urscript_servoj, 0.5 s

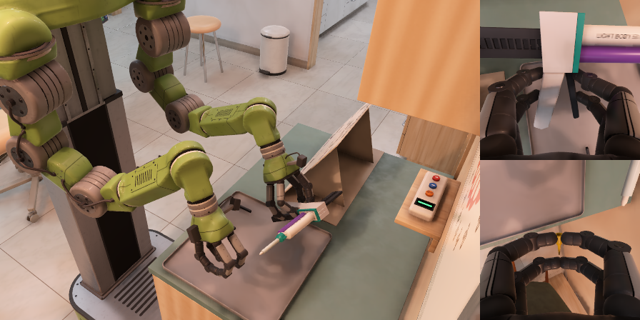R joints -12 -17 62 84 37 -133 62, 534 -155 881, 42 -12 -90, 90 -10 43, 3, tips 19 -10 130, 18 9 130, -18 6 129, -18 -6 129. L joints -9 -29 78 69 156 97 -120, 575 90 882, 57 -20 -80, -22 -97 8, 34, tips 18 22 144, 18 -27 147, -18 -36 147, -18 30 145. Torso joints 615. Base. Camera 850 -582 1597, -43 66 -61, 83 55 0
servoj([-0.2062, -0.3022, 1.0779, 1.4677, 0.6409, -2.3184, 1.0863]) # right
rq_move(249) # right
set_thumb([0.019, -0.010, 0.130]) # right
set_index([0.018, 0.009, 0.130]) # right
set_middle([-0.018, 0.006, 0.129]) # right
set_ring([-0.018, -0.006, 0.129]) # right
servoj([-0.1644, -0.5137, 1.3676, 1.2059, 2.7277, 1.6962, -2.0960]) # left
rq_move(187) # left
set_thumb([0.018, 0.022, 0.144]) # left
set_index([0.018, -0.027, 0.147]) # left
set_middle([-0.018, -0.036, 0.147]) # left
set_ring([-0.018, 0.030, 0.145]) # left
set_torso([0.615])
set_base([0.000, 0.000, 0.0000])

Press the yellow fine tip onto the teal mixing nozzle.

servoj([-0.2924, -0.1647, 0.9815, 1.4694, 0.3841, -2.1233, 1.0383]) # right
rq_move(255) # right
set_thumb([0.019, 0.001, 0.123]) # right
set_index([0.018, -0.009, 0.119]) # right
set_middle([-0.018, -0.010, 0.118]) # right
set_ring([-0.018, 0.010, 0.118]) # right
servoj([-0.1645, -0.5175, 1.3691, 1.2104, 2.7287, 1.6958, -2.0953]) # left
rq_move(217) # left
set_thumb([0.018, -0.004, 0.132]) # left
set_index([0.017, 0.015, 0.127]) # left
set_middle([-0.020, 0.009, 0.129]) # left
set_ring([-0.020, -0.008, 0.130]) # left
set_base([0.000, 0.000, -0.0002])
